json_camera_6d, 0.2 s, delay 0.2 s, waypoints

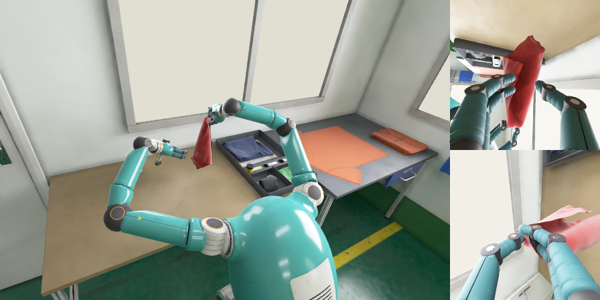R -79 -165 1211, -46 7 89, 22 97 4, 0, tips 0 -4 146, 12 -2 144, -12 6 148. L -218 7 1174, 50 12 86, -76 -41 50, 31, tips 0 25 146, 12 -24 147, -12 -24 147. Base. Camera 1727, 8 -83 -55
{"right": {"position": [-0.079, -0.165, 1.211], "rotation": [0.862, -0.214, 0.460, 0.219, 0.975, 0.042], "gripper": 0.000, "thumb": [0.000, -0.004, 0.146], "index": [0.012, -0.002, 0.144], "middle": [-0.012, 0.006, 0.148]}, "left": {"position": [-0.218, 0.007, 1.174], "rotation": [-0.410, 0.905, 0.114, -0.762, -0.409, 0.501], "gripper": 0.031, "thumb": [0.000, 0.025, 0.146], "index": [0.012, -0.024, 0.147], "middle": [-0.012, -0.024, 0.147]}, "base": [0.000, 0.000, 0.000]}

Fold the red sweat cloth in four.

{"right": {"position": [-0.078, -0.165, 1.212], "rotation": [0.862, -0.214, 0.459, 0.219, 0.975, 0.042], "gripper": 0.000, "thumb": [0.000, 0.022, 0.130], "index": [0.012, -0.016, 0.136], "middle": [-0.012, -0.017, 0.136]}, "left": {"position": [-0.216, 0.043, 1.199], "rotation": [-0.411, 0.904, 0.114, -0.762, -0.409, 0.502], "gripper": 0.032, "thumb": [0.000, 0.026, 0.146], "index": [0.012, -0.024, 0.147], "middle": [-0.012, -0.024, 0.147]}, "base": [0.000, 0.000, 0.000]}
